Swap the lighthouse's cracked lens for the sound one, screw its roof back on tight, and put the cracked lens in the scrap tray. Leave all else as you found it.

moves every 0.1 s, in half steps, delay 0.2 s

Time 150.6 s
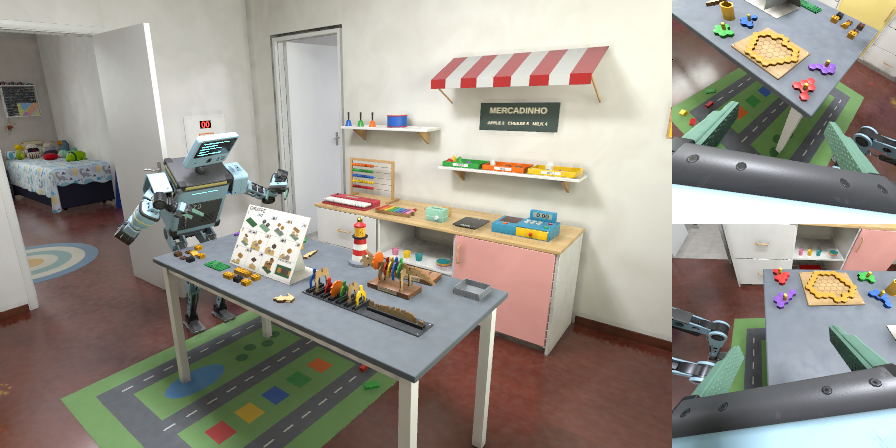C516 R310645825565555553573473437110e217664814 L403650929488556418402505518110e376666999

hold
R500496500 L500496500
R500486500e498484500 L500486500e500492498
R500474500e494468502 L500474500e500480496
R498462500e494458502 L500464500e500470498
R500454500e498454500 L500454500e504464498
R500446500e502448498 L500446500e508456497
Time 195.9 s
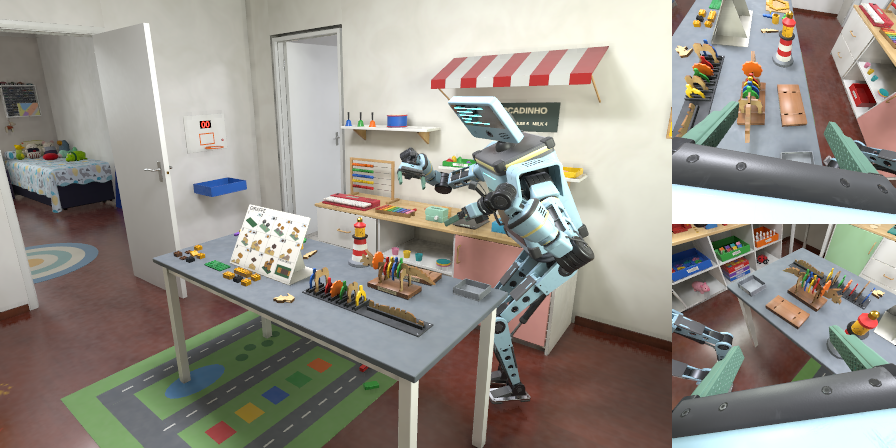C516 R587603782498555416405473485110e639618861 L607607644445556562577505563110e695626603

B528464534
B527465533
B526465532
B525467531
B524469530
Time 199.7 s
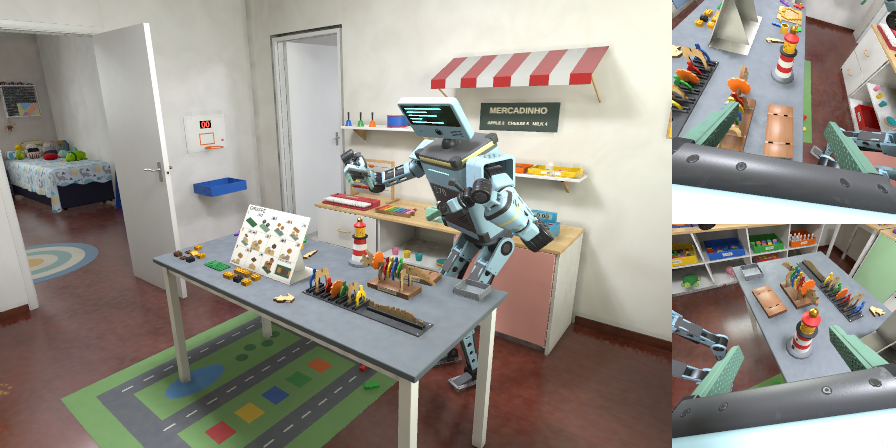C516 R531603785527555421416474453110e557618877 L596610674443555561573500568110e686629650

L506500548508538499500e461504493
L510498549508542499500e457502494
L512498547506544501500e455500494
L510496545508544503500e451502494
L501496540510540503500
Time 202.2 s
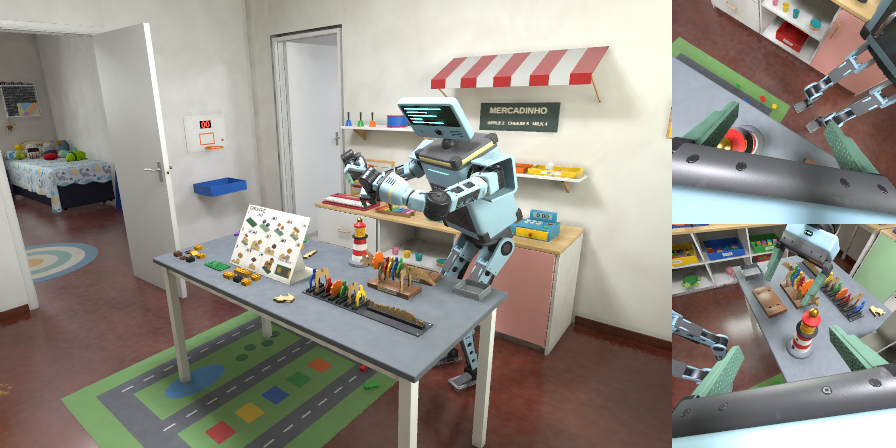C516 R531603785527555421416474453110e557618877 L544620745523580556593500462110e594597675

L462510501465504515500e477438538
L463502495467504515500e481440538
L465500489469502513500e485446535
L465496485471500512500e489450533
L466494483473502514500e492456529
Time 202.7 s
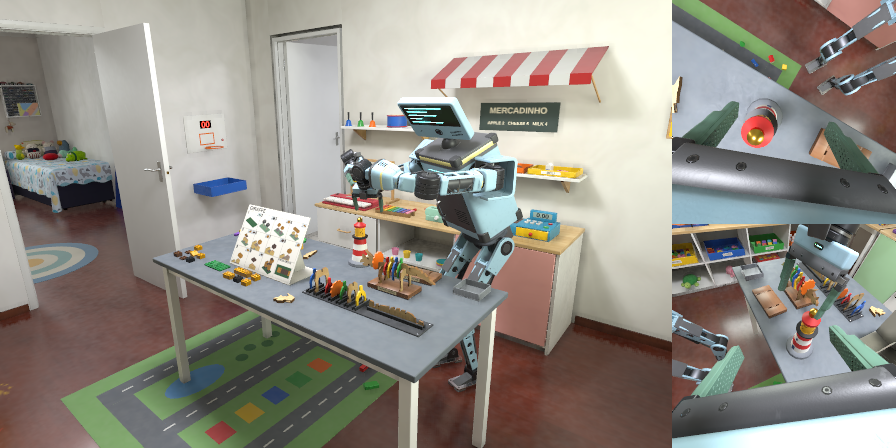C516 R531603785527555421416474453110e557618877 L534622746513595527591499458110e588580686

L471490484477502512500e496462526
L475488484481500510500e498468522
L479490484483500509500e498474518
L483492487485500507500e499480516
L487490491489500507500e501478512
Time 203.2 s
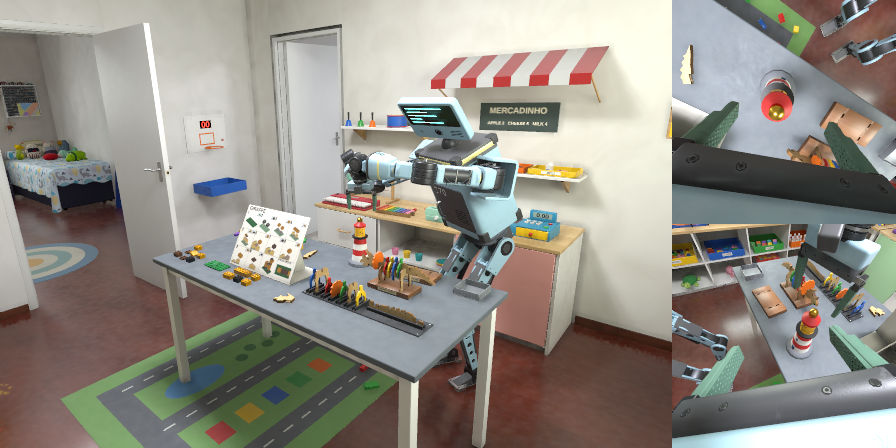C516 R531603785527555421416474453110e557618877 L526620741503600506591499458110e586570692

L491494493
L496496496498500502500
L500500500498500500500
hold
hold
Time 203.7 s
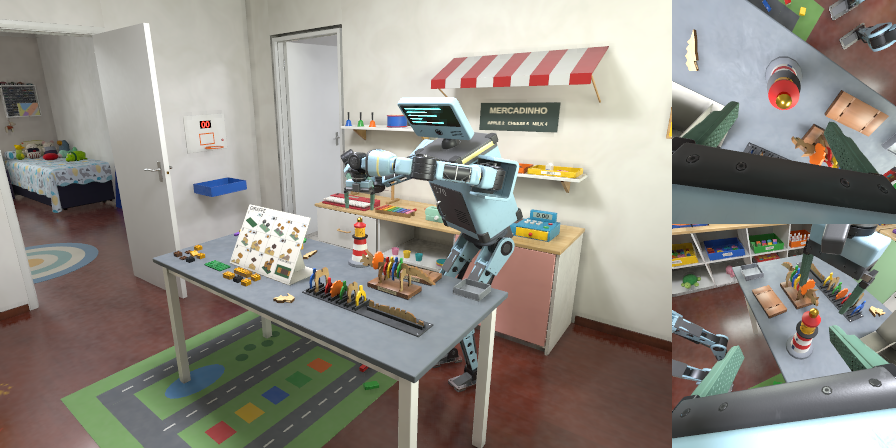C516 R531603785527555421416474453110e557618877 L524618740500600500591500458110e586567694

hold
R501518490500510498490
R500538480500522494500
R501560470499532490500 L500500500
R501572462499540488500
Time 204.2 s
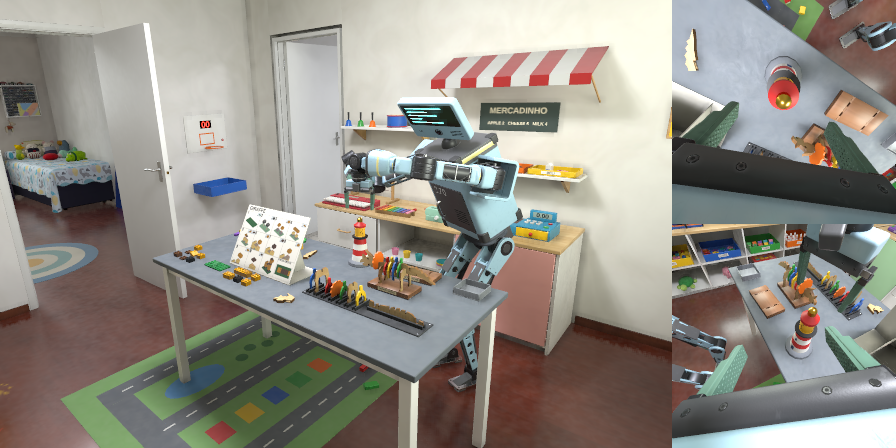C516 R531607783522554419412475460100e559620878 L524618740500600500591500458110e586567695

R502580458497544486500
R502582458495546486500
R500580458491546487500
R500580458489544487500
R501576462489542487500
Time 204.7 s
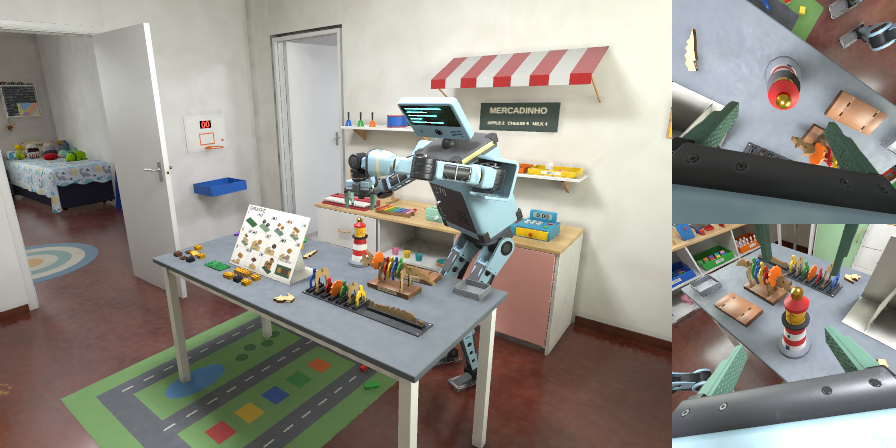C516 R531628771494549413401487500100e569631882 L524618740500600500591500458110e586567695

R503572464489538487500
R502556472489530489500
R500540480491522493500
R499520492496512496500
R500506498
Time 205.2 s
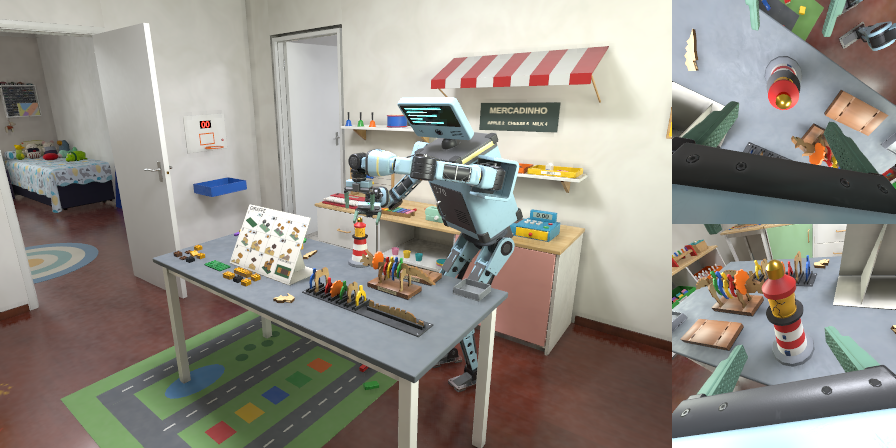C516 R531645763472542414405500531100e581646875 L524618740500600500591500458110e586567695

hold
hold
R493510483 L500500500500542500460
R485522465 L500500500500584500460
R480534448 L500502498500598498460
R477540436 L500500498500598498460
